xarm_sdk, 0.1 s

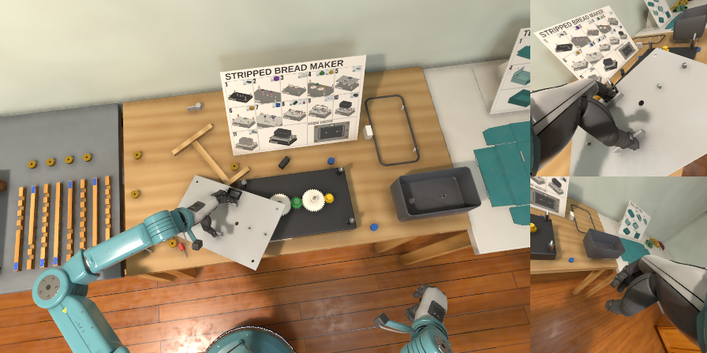R 418 -321 263, 0 0 -100, 87 -49 0, 26, tips 15 26 125, 24 67 126, 7 67 126. L 531 196 97, -7 -38 -92, -98 18 0, 94, tips 14 0 125, 21 -110 122, 3 -110 123. Base. Camera 334 11 1195, 31 8 -95, 24 -97 0
right.set_servo_cartesian([417.9, -320.6, 262.8, -179.9, 0.2, 61.0])
right.set_gripper_position(232)
right.move_thumb(14.6, 25.9, 124.7)
right.move_index(24.2, 67.0, 125.6)
right.move_middle(6.5, 67.2, 125.5)
left.set_servo_cartesian([530.8, 196.0, 96.9, 179.7, -22.7, -100.4])
left.set_gripper_position(835)
left.move_thumb(14.4, -0.3, 124.7)
left.move_index(20.6, -109.5, 121.9)
left.move_middle(3.2, -109.7, 123.1)
base.move(0.0, 0.0, 0.0)

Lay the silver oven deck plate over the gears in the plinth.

right.set_servo_cartesian([417.7, -320.7, 262.8, -179.9, 0.2, 61.0])
right.move_thumb(14.7, 26.5, 124.7)
right.move_middle(6.5, 66.8, 125.5)
left.set_servo_cartesian([530.8, 196.0, 105.9, 179.8, -22.7, -100.4])
left.set_gripper_position(701)
left.move_thumb(17.2, -41.8, 120.7)
left.move_index(20.1, -84.4, 126.8)
left.move_middle(3.7, -95.3, 124.9)
base.move(0.1, 0.1, 0.0)
